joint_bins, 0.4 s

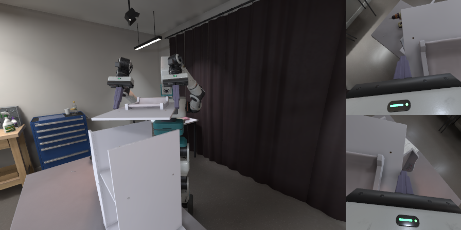R joints 126 12 -91 42 -88 96 28, 651 -163 591, 49 -4 -87, 0 -100 5, 0. L joints 114 6 -56 42 57 -110 -150, 643 149 592, 48 7 -87, 6 -100 -5, 0. Torso joints 401. Base. Camera 1334 225 703, -97 -14 -22, -13 99 -3

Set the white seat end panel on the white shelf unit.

128 128 128 128 128 128 128 0 128 128 128 128 128 128 128 0 128 131 128 128
